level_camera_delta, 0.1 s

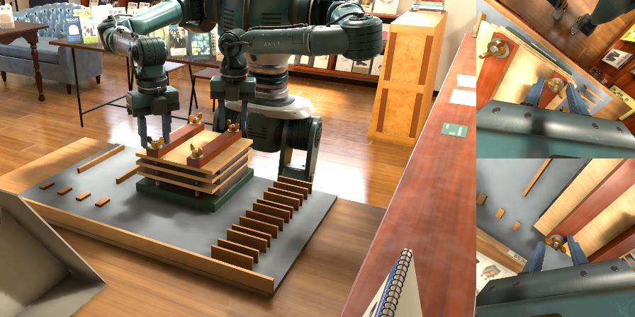R -187 444 1068, 0 100 0, 86 0 51, 44. L -6 445 1184, 0 100 0, 100 0 -6, 44. Base. Camera 603, 1 42 91, 100 -2 0

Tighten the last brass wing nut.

R500483500 L500481500 B500500500
